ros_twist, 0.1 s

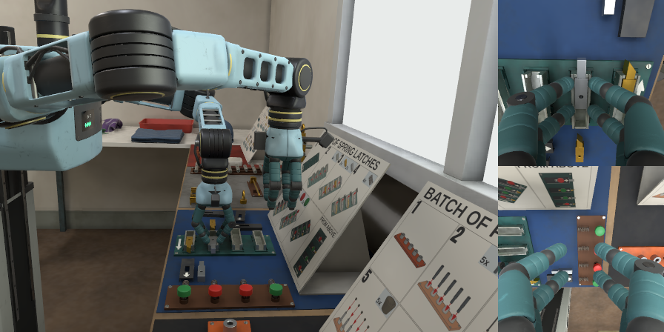R 508 -196 190, 0 0 -100, 0 -100 0, 29, tips 19 -23 131, 19 23 131, -19 23 131, -19 -23 131. L 390 -16 36, 0 0 -100, -100 -1 0, 15, tips 18 16 131, 19 -15 131, -19 -15 131, -19 16 131. Base. Camera 371 -888 419, 11 97 -24, 99 -10 4

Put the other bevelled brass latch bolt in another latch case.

right_twist: {linear: {x: 0.000, y: 0.000, z: 0.000}, angular: {x: 0.00, y: 0.00, z: 0.00}}
right_gripper: {position: 0.029}
right_thumb: {thumb_x: 0.000, thumb_y: 0.000, thumb_z: 0.000}
right_index: {index_x: 0.000, index_y: 0.000, index_z: 0.000}
right_middle: {middle_x: 0.000, middle_y: 0.000, middle_z: 0.000}
right_ring: {ring_x: 0.000, ring_y: 0.000, ring_z: 0.000}
left_twist: {linear: {x: 0.003, y: 0.030, z: 0.041}, angular: {x: 0.00, y: 0.00, z: 0.00}}
left_gripper: {position: 0.014}
left_thumb: {thumb_x: 0.000, thumb_y: 0.000, thumb_z: 0.000}
left_index: {index_x: 0.000, index_y: 0.000, index_z: 0.000}
left_middle: {middle_x: 0.000, middle_y: 0.000, middle_z: 0.000}
left_ring: {ring_x: 0.000, ring_y: 0.000, ring_z: 0.000}
cmd_vel: {linear: {x: 0.000, y: 0.000}, angular: {z: 0.00}}
